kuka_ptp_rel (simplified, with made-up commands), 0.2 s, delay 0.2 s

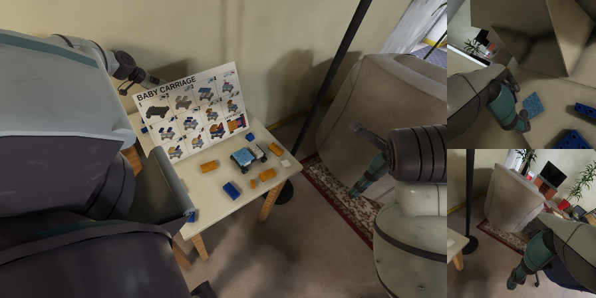R joints 56 9 -46 122 6 -115 49, 597 74 1000, 0 0 -100, 100 0 0, 119, tips 21 -14 152, 30 130 154, 6 130 155. L joints 118 115 -129 82 140 -37 -100, 307 854 810, 14 19 -97, -88 48 -3, 33, tips 23 -21 138, 24 -95 140, 9 -54 93. Torso joints 498. Base. Head 58 53. Camera 143 63 1457, 31 51 -80, 85 -52 0

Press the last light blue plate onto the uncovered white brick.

R: PTP_REL {A1 0.01, A2 -0.02, A3 -0.01, A4 -0.06, A5 0.00, A6 0.02, A7 0.00}
L: PTP_REL {A1 1.32, A2 -0.40, A3 -1.66, A4 -0.77, A5 0.60, A6 0.17, A7 -0.72}
L: GRIP(33.7)
